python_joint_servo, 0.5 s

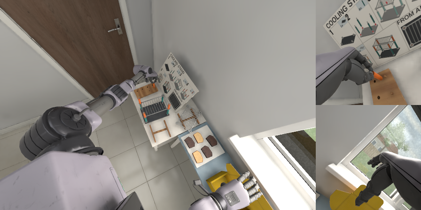R joints -25 3 140 158 40 -165, 427 -211 1128, 62 -24 -74, 75 -7 65, 96, tips 15 -12 123, 26 105 124, 5 106 125, -16 106 122, -40 102 103. L joints 25 34 43 53 -43 -37, 520 589 886, -1 0 -100, -100 0 1, 0, tips 15 -36 124, 21 -55 126, 5 -43 74, -11 -40 66, -27 -38 59. Torso joints 630. Base. Head 55 65. Camera 195 50 1722, 24 35 -90, 82 -57 0
right.servo_j([-0.437, 0.049, 2.444, 2.754, 0.695, -2.882])
right.gripper.move(0.096)
right.move_thumb(0.015, -0.012, 0.123)
right.move_index(0.026, 0.105, 0.124)
right.move_middle(0.005, 0.106, 0.125)
right.move_ring(-0.016, 0.106, 0.122)
right.move_little(-0.040, 0.102, 0.103)
left.servo_j([0.441, 0.595, 0.751, 0.933, -0.756, -0.647])
left.gripper.move(0.000)
left.move_thumb(0.015, -0.036, 0.124)
left.move_index(0.021, -0.055, 0.126)
left.move_middle(0.005, -0.043, 0.074)
left.move_ring(-0.011, -0.040, 0.066)
left.move_little(-0.027, -0.038, 0.059)
torso.move(0.630)
base.move(0.000, 0.000, 0.000)
head.move(0.966, 1.127)

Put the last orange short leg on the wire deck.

left.servo_j([0.302, 0.652, 1.050, 0.879, -0.845, -0.423])
left.move_thumb(0.016, -0.046, 0.121)
left.move_index(0.020, -0.045, 0.121)
left.move_middle(0.005, -0.043, 0.071)
left.move_ring(-0.011, -0.040, 0.063)
left.move_little(-0.027, -0.038, 0.056)
head.move(0.963, 1.127)
